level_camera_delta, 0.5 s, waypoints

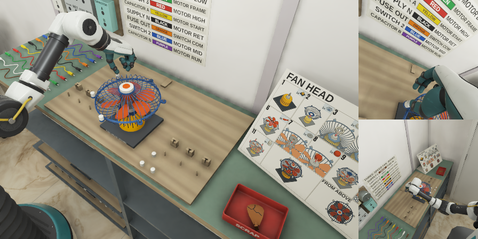R -191 561 775, 0 100 0, 77 0 63, 22, tips 15 28 124, 24 65 125, 6 65 125, -10 40 66, -21 39 60. Base. Camera 731, 1 72 69, 100 -1 0

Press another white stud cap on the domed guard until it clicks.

R502509502t500500500i500500500m500501500r500500500l501500499 B500500500
